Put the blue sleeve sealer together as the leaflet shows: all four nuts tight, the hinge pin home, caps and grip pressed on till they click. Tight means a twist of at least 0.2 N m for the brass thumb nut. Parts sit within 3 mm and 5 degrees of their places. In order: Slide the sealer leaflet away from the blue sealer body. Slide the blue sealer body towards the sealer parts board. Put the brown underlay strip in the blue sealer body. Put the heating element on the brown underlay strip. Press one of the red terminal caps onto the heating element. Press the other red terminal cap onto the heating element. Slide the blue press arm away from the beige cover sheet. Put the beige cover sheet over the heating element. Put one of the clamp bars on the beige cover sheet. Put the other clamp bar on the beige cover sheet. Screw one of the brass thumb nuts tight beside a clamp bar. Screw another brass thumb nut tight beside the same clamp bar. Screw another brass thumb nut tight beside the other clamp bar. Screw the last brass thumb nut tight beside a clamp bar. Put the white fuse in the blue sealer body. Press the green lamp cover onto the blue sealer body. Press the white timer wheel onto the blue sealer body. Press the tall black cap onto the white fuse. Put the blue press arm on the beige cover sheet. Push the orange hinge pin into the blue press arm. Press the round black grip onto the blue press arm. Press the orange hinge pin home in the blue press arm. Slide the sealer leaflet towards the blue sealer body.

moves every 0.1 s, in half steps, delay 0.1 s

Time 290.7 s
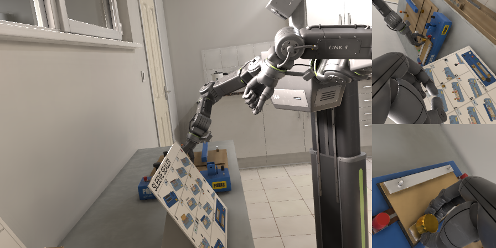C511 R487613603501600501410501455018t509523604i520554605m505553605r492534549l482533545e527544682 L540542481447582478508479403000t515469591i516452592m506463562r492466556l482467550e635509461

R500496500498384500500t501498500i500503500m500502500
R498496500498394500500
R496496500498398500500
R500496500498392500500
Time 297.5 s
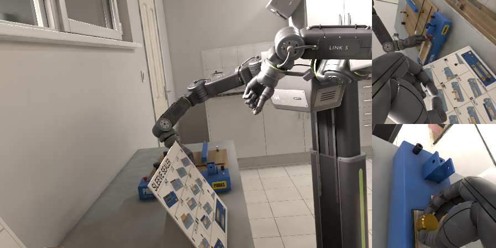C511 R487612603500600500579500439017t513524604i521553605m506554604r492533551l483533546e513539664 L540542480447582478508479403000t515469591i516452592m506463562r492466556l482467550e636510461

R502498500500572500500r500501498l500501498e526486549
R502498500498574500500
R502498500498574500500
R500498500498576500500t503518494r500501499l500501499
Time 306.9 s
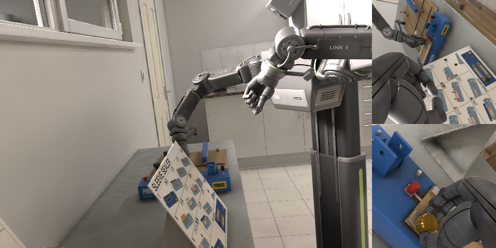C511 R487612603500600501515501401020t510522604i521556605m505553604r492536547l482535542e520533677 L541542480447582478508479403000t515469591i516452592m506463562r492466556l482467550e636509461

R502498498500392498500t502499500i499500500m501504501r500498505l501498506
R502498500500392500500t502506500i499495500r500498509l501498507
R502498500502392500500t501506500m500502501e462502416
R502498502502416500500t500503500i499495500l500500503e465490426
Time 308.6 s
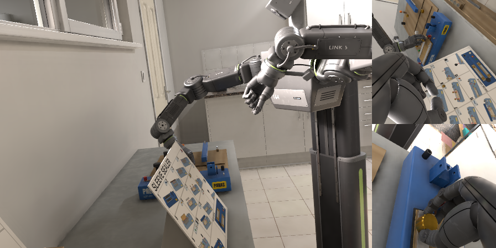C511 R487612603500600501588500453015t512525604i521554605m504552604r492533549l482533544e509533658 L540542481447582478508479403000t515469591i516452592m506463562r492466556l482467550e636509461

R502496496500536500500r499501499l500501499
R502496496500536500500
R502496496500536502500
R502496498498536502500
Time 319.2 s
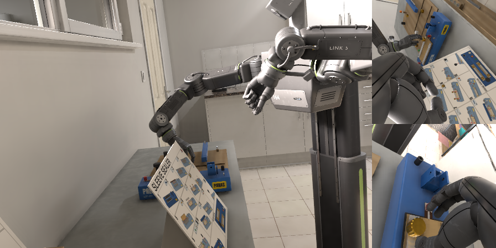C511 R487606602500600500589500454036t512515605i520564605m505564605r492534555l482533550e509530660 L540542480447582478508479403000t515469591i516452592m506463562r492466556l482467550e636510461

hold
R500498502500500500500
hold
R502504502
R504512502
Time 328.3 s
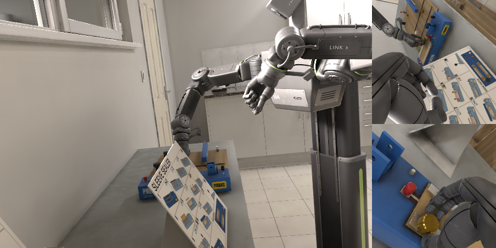C511 R487612603500600499493499400027t508519604i521560606m505558605r491536548l482535544e519527678 L540542481447582478508479403000t515469591i516452592m506463562r492466556l482467550e636509461

Rt502500500m501500500r500499504
Rt501501500m500498500r500500503l501500501
R502496500r500500502l501500501
R502490500t501500500r500500502l500500501
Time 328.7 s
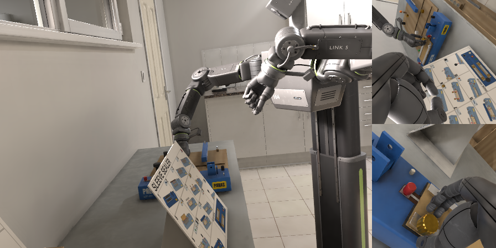C511 R487612603500600499493499400034t512516604i520562606m506563605r491534553l482533547e519527678 L540542480447582478508479403000t515469591i516452592m506463562r492466556l482467550e636509461

R502482500l500500501
R502472502l500500501
R502466502l500500501
R502472502l500500501
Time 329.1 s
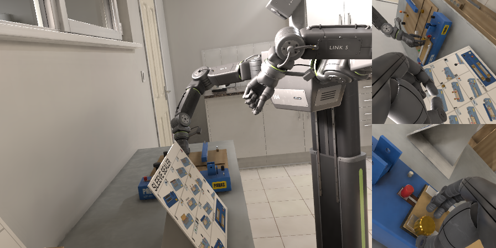C511 R487610603500600500493500400033t512516604i520562606m505562605r492534555l482533548e520526679 L540542480447582478508479403000t515469591i516452592m506463562r492466556l482467550e636509461

R502484500l500500501
hold
hold
Rl501500501
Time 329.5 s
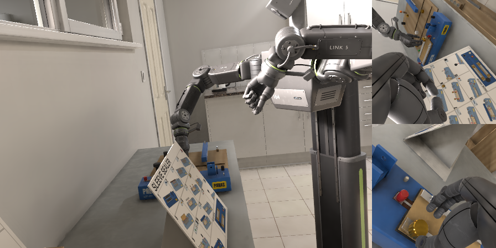C511 R487607603500600500493500400033t512516604i520562606m505562605r492534555l482533549e521525680 L540542481447582478508479403000t515469591i516452592m506463562r492466556l482467550e636509461

R502498502
R502486502
R499470506500502500500t500499500i500501500m500502500
R481464524500510500500
R457468547500518500500
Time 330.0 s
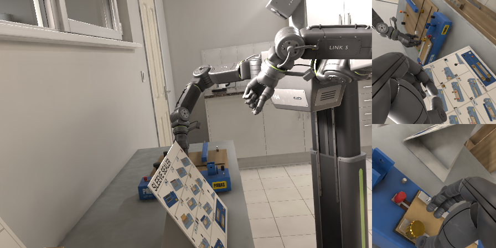C511 R487604603500600500492500400034t512516604i520563606m505563605r492534555l482533550e521524681 L540542480447582478508479403000t515469591i516452592m506463562r492466556l482467550e636509461

R436480570500526500500t500499500
R421490586500532500500e516498518
R412498595502536500500e512496513
R411498597502536502500
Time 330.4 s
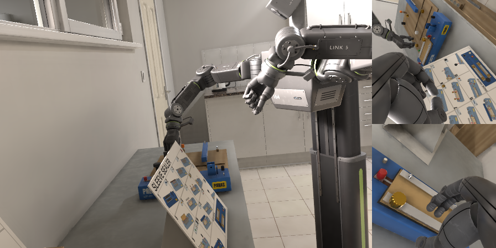C511 R476601615500600499476499403036t512515604i520563606m505564605r492534555l482533550e525523685 L540542481447582478508479403000t515469591i516452592m506463562r492466556l482467550e636509461

R411500597502536502500
R411500597500536502500
R413508597500536500500
R416520592500534502500
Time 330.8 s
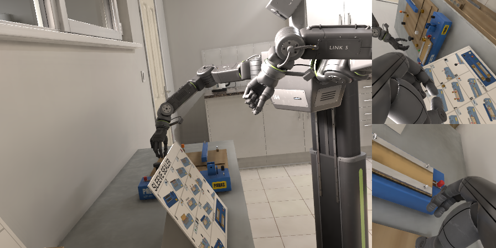C511 R460601632500600500456500410036t512515604i520563606m505564605r492534555l482533550e526524686 L540542481447582478508479403000t515469591i516452592m506463562r492466556l482467550e636510461

R434546572502528502500
R455570547502518502500
R478574523502510502500
R493562509e481530472
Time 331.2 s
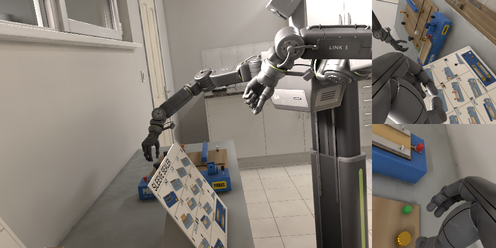C511 R449609643501600500443500418036t512515604i520563606m505564605r492534555l482533550e523528682 L540542481447582478508479403000t515469591i516452592m506463562r492466556l482467550e636510461

R500536502
R504516500
hold
hold
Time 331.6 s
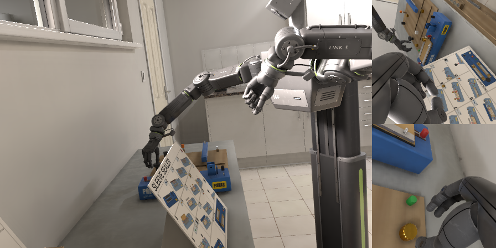C511 R448615644500600500442500418036t512515604i520563606m505564605r492534555l482533550e521532679 L540542481447582478508479403000t515469591i516452592m506463562r492466556l482467550e636509461

hold
R502514500
R502530498
R502548498e496546480
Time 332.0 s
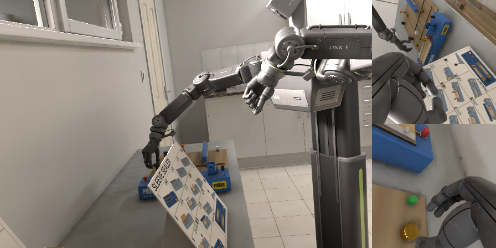C511 R448617644500600500442500418036t512515604i520563606m505564605r492534555l482533550e521533679 L540542481447582478508479403000t515469591i516452592m506463562r492466556l482467550e636509461

R500558498500498500500t500503500i500496500m500497500e497558474
R502554500t500505500i500494500m500495500e499556476
R502542500500500500500i500494500m500495500e500542480
R504522500t500504500i500494500m500495500
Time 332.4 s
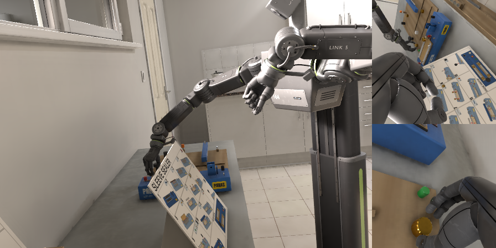C511 R448626644500600500443500418029t512518604i520559606m505561605r492534555l482533550e520541675 L540542481447582478508479403000t515469591i516452592m506463562r492466556l482467550e636509461

Rt500504500i500494500m500495500
Rt500504500i500494500m500495500
Rt500504500i500494500m500495500
Rt500499500i500498499m500495500
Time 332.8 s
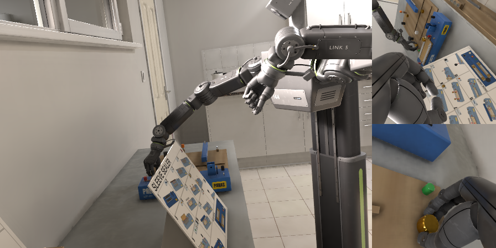C511 R448628644500600500443500418020t512521605i520554606m505555605r492534555l482533550e520544674 L540542481447582478508479403000t515469591i516452592m506463562r492466556l482467550e636509461

Rt500501500i499497499m500499500
Rt501507499i499495499m500498499
Rt501513497i499494499m500497498r500500498l500500498
Rt501514497i499493498m500496498
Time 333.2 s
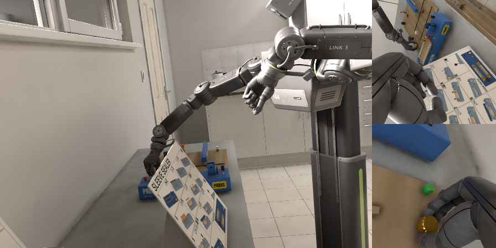C511 R448628644500600500443500418019t512521605i520552606m505553605r492534555l482533550e520544674 L540542481447582478508479403000t515469591i516452592m506463562r492466556l482467550e636509461

R502496500i499492498m500495498r500500498
R500484500r500500498l501500498
R500468500t502512497r500500498
R502444498500498500500r500500498l501500498
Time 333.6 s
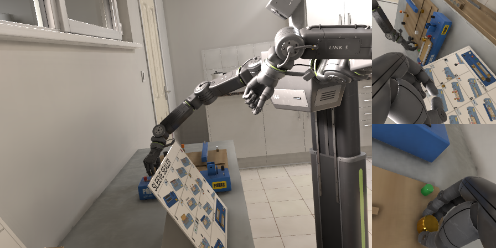C511 R448627644500600500442500418017t512522605i521551606m506553605r492534553l482533547e520543674 L540542481447582478508479403000t515469591i516452592m506463562r492466556l482467550e636509461

R507426487500494500500
R510418463500486500500r500500498l500500498
R515422434500476500500
R517442407500466500500
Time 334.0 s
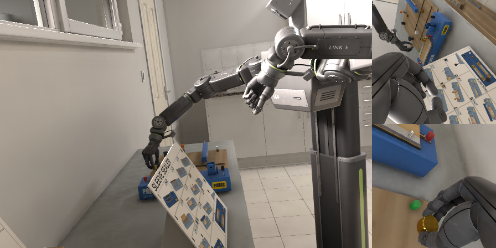C511 R449615640500600500446500416017t512522605i521551606m506553605r492534550l483533545e521536679 L540542481447582478508479403000t515469591i516452592m506463562r492466556l482467550e636509461

R520464393500460500500t503512497r500501498l500500498e470490465
R519480387500456500500e468498453
R519486387498458500500e461502444
R520490395498460500500
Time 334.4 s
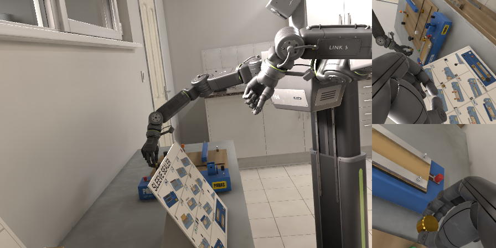C511 R451609622500600501468501405017t513522605i521551606m506553605r492535548l482533543e518533675 L540542481447582478508479403000t515469591i516452592m506463562r492466556l482467550e636509461

R519492407500466498500r500501499l500501500
R514492428500472500500
R510492448500480500500
R507496471
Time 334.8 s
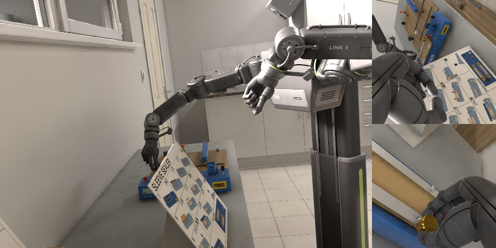C511 R454608607500600501487501401017t513522605i521551606m506553605r492536548l482534543e513534666 L540542480447582478508479403000t515469591i516452592m506463562r492466556l482467550e636509461

hold
hold
hold
hold
Re504512500
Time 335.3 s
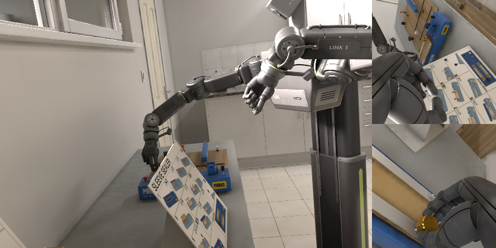C511 R454608604500600500490500400017t513522605i521551606m506553605r492536548l482534543e512535664 L540542481447582478508479403000t515469591i516452592m506463562r492466556l482467550e636509461

Re506524501
Re510534503
R502498502e508536501
Re512540501
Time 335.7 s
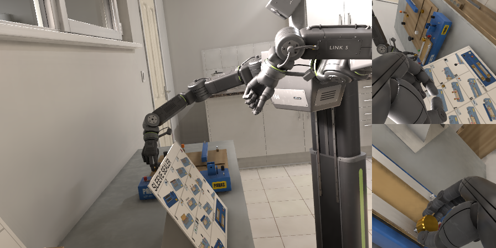C511 R454608604500600500491500400017t513522605i521551606m506553605r492536548l482534543e513538664 L540542480447582478508479403000t515469591i516452592m506463562r492466556l482467550e636509461

Re510536499
hold
hold
hold
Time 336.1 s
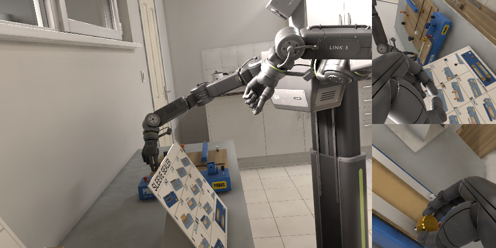C511 R454608604500600500490500400017t513522605i521551606m506553605r492536548l482534543e515544665 L540542481447582478508479403000t515469591i516452592m506463562r492466556l482467550e636509461

hold
R504500500
R504506500498500498500
R506510499
R504514500
R502512502
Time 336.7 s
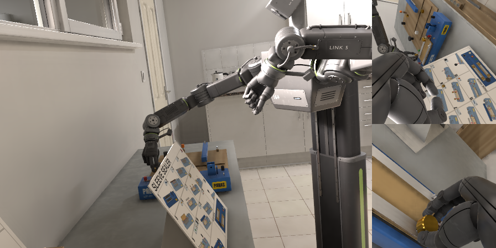C511 R455609604501600500490500400017t513522605i521551606m506553605r492536548l482534543e515545665 L540542481447582478508479403000t515469591i516452592m506463562r492466556l482467550e636509461

R502510500
R502508500
R504506500
R504506502
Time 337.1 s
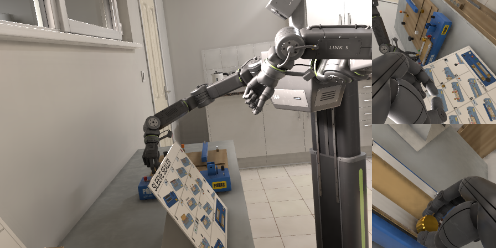C511 R455611604501600499490500400017t513522605i521551606m506553605r492536548l482534543e515546664 L540542481447582478508479403000t515469591i516452592m506463562r492466556l482467550e636509461

hold
R502500502
R500498502
R500500500
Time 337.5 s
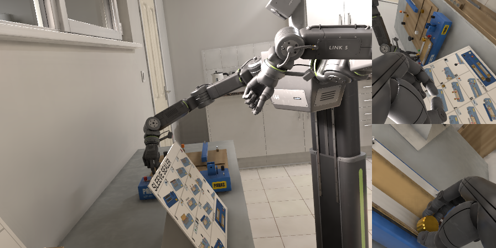C511 R455612604501600499490500400017t513522605i521551606m506553605r492536548l482534543e515546664 L540542481447582478508479403000t515469591i516452592m506463562r492466556l482467550e636509461

R502500500
R502502500500518500500
R502502502502556500500
R500502502502592500500
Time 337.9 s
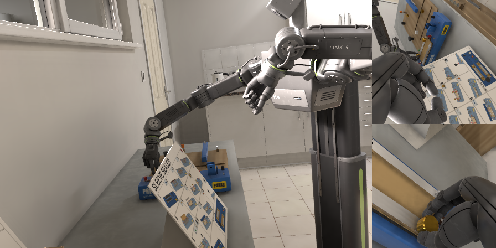C511 R455612604501600500485500401017t513522605i521551606m506553605r492536548l482534543e515546664 L540542481447582478508479403000t515469591i516452592m506463562r492466556l482467550e636509461

R502500502502612500500
R504500500500618500500t501513497i498493497l500501499
R504502500498620500500
R502502500498622502500
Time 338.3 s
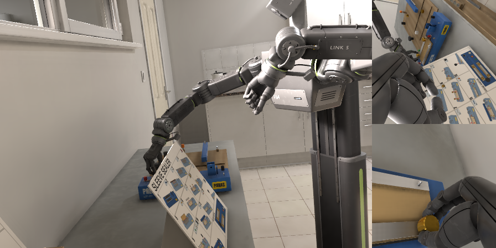C511 R455612604502600501429503430017t511523605i521551606m506554605r492536548l482535543e518542671 L541542480447582478508479403000t515469591i516452592m506463562r492466556l482467550e636509461

R500502500500622502500
R500502500500624502500
R500502502502624502500t504511497
R502502502502604502500
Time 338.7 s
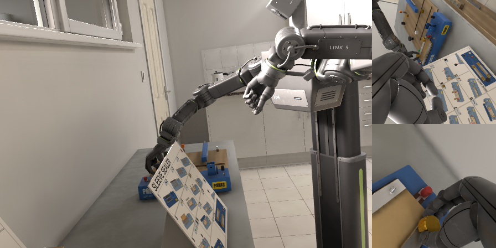C511 R455612604502600499400502495017t511523605i520551606m506554605r492536547l482535542e517546668 L541542481447582478508479403000t515469591i516452592m506463562r492466556l482467550e636509461

R502502502502566502500
hold
hold
hold
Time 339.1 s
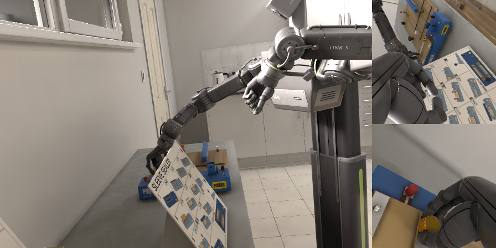C511 R455612604501600499405501532017t511523604i520551605m506554605r492536547l482535542e515550661 L540542480447582478508479403000t515469591i516452592m506463562r492466556l482467550e636509461

Rt504512497
R502502502500496500500t502507499i499496499m500497499
R504502502500484502500t500501500i500499500m500499500
R504502502500460502500t500499500i500501500m500501500
R504502502500422502500t500499500i500502500m500502500e513474547
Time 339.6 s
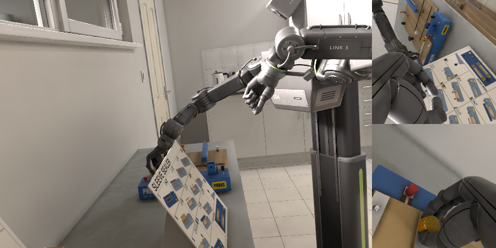C511 R455612604501600499405501530018t511522605i520551606m506554605r492536547l482535542e516550661 L540542480447582478508479403000t515469591i516452592m506463562r492466556l482467550e636509461

R502502502500390500500t500498500i500502500m500502500
R502500502500372500500t500497500i500502500m500503500
R504498504498372500500t499496500i500503500m500503500
R502498502498382500500m500503500e496462515
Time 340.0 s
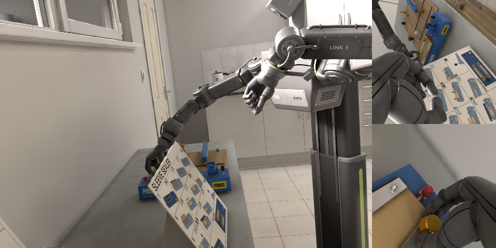C511 R455613604501600501403501475023t512520605i521554606m505556605r492536547l482535542e518545669 L540542480447582478508479403000t515469591i516452592m506463562r492466556l482467550e636509461

R498496502496394502500t500499499m500503500
R496496502496400502500t500501500
R496496502496398502500
R500496500498392500500t501505500i499494499m500497500r500498508l501497508
